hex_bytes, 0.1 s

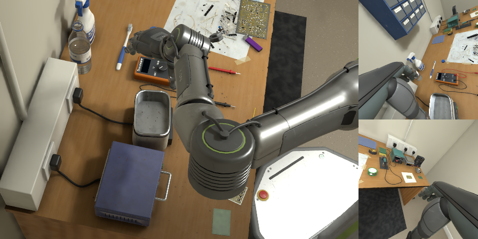R 782 1160 1545, 0 100 0, -57 0 82, 114, tips 18 -13 147, 25 124 148, 5 125 149, -15 125 145, -33 123 122. L 63 1093 784, 0 100 0, 57 0 -82, 114, tips 18 13 147, 25 -124 148, 5 -124 149, -15 -125 145, -33 -123 122. Camera 1391, 9 86 50, 99 -11 0

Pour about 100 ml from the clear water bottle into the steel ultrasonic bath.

7FB80586C8008008000008008008008008008008008008008008008008008008008077FC86D800800800000800800800800800800800800800800800800800800800
